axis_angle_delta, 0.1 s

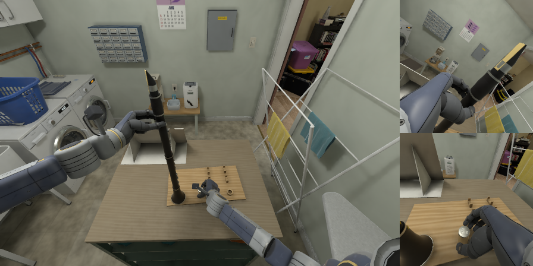R 525 -50 64, 24 44 -86, 87 -49 -1, 42, tips 15 17 125, 21 74 126, 4 74 125, -13 74 122, -27 75 109. L 540 90 520, 34 -91 -26, -94 -35 0, 23, tips 15 -26 124, 23 -63 125, 6 -63 125, -10 -43 56, -22 -42 51. Base. Head -5 42. Camera 117 -6 837, 74 -6 -67, -9 -100 0

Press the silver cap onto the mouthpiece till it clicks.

right position: 0.0 0.0 -0.4; gripper: 3.2; thumb: 0.0 0.5 0.0; index: 0.0 -0.6 0.0; middle: 0.0 -0.5 0.0; ring: 0.0 -0.6 0.0; little: 0.0 -0.5 0.0
left position: 0.0 0.0 0.0; rotation: 0.33 -0.94 -0.11 0.2; gripper: 0.8; thumb: -0.2 -1.9 -0.6; index: -0.1 0.9 -0.3; middle: 0.0 0.9 -0.3; ring: 0.0 0.0 0.0; little: 0.0 0.0 0.0
base: 0.0 0.0 0.0
